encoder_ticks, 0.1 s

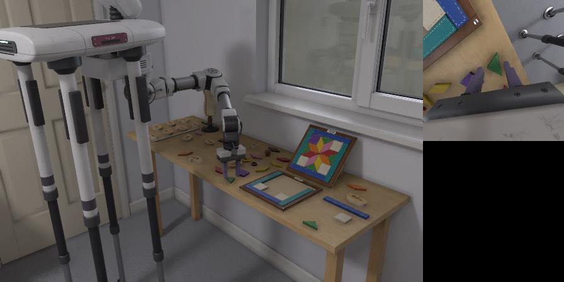R joints 11 92 109 121 98 73 -13, 379 -380 28, -1 0 -100, -87 50 0, 45. Torso joints 618. Base. Camera -738 -1277 741, 69 62 -36, 66 -75 -4
2177,3097,3283,3419,3158,2874,1902,45,618,0,0,2048

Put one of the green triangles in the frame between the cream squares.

2177,3091,3293,3415,3168,2868,1903,45,618,0,0,2048
